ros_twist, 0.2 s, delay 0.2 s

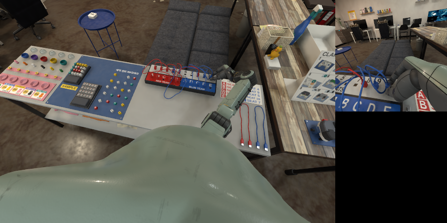R 785 -139 56, 6 65 -76, 99 -12 -3, 0, tips 17 41 148, 22 65 150, 8 54 76, -13 52 68. Base. Camera 91 15 758, 46 10 -88, 23 -97 0

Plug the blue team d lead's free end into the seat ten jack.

twist: {linear: {x: 0.001, y: 0.001, z: 0.018}, angular: {x: -0.01, y: -0.01, z: 0.02}}
gripper: {position: 0.000}
thumb: {thumb_x: -0.033, thumb_y: -0.156, thumb_z: 0.065}
index: {index_x: -0.028, index_y: 0.145, index_z: 0.075}
middle: {middle_x: 0.000, middle_y: 0.000, middle_z: 0.000}
ring: {ring_x: 0.000, ring_y: 0.000, ring_z: 0.000}
cmd_vel: {linear: {x: 0.000, y: 0.000}, angular: {z: 0.00}}
